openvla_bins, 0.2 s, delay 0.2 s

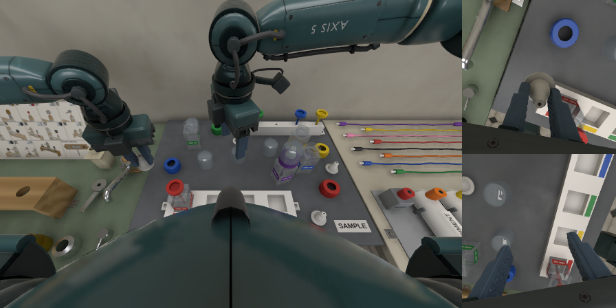R 4 -29 379, 0 62 79, 42 71 -56, 67. L -220 15 408, 0 60 80, 98 -15 12, 23. Base. Head 0 52. Camera 480, 0 -62 -79

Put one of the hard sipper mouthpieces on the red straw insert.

160 113 139 128 154 160 156 153 138 114 128 136 139 37 128 128 128 128 128
